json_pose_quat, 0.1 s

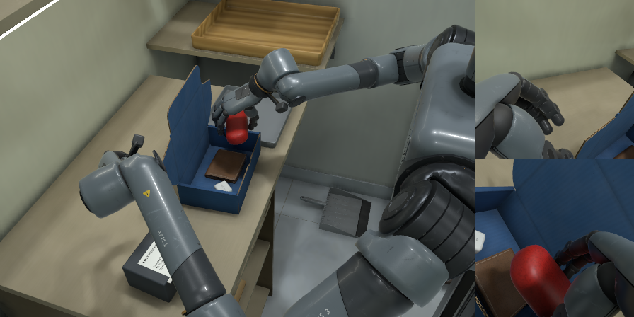R 546 -206 138, 11 -20 -97, 89 46 0, 63, tips 17 13 124, 28 94 125, 6 90 125, -16 88 121. L 621 110 246, -16 -71 -68, -99 16 6, 28, tips 17 -24 124, 26 -69 125, 6 -69 124, -15 -70 121. Base. Camera 145 615 880, 32 -65 -68, -91 -41 -4
{"right": {"position": [0.546, -0.206, 0.138], "rotation": [0.100, 0.515, 0.849, -0.059], "gripper": 0.063, "thumb": [0.017, 0.013, 0.124], "index": [0.028, 0.094, 0.125], "middle": [0.006, 0.090, 0.125], "ring": [-0.016, 0.088, 0.121]}, "left": {"position": [0.621, 0.110, 0.246], "rotation": [0.322, 0.604, -0.690, 0.236], "gripper": 0.028, "thumb": [0.017, -0.024, 0.124], "index": [0.026, -0.069, 0.125], "middle": [0.006, -0.069, 0.124], "ring": [-0.015, -0.070, 0.121]}, "base": [0.000, 0.000, 0.000]}

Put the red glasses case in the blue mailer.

{"right": {"position": [0.560, -0.179, 0.128], "rotation": [0.100, 0.583, 0.803, -0.068], "gripper": 0.048, "thumb": [0.018, 0.026, 0.123], "index": [0.028, 0.087, 0.126], "middle": [0.006, 0.084, 0.124]}, "left": {"position": [0.621, 0.111, 0.246], "index": [0.025, -0.070, 0.125], "middle": [0.006, -0.068, 0.124]}}
